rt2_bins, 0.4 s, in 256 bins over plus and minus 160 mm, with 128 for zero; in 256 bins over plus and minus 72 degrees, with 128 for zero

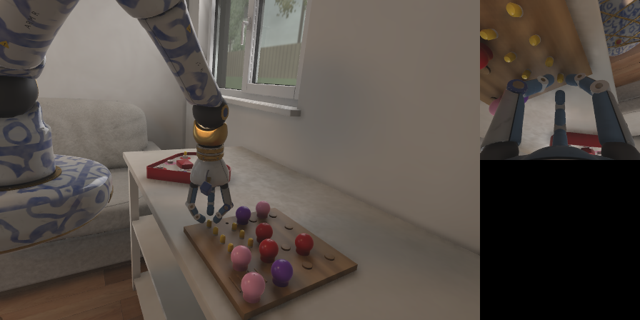R 447 -52 47, 6 6 -100, -65 76 1, 23, tips 0 -19 146, 16 9 147, -18 10 146. Camera 287 -603 352, 36 89 -27, 93 -36 8

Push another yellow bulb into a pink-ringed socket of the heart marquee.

0 128 128 118 128 128 128 240 128 134 128 123 125 127 132 125 128
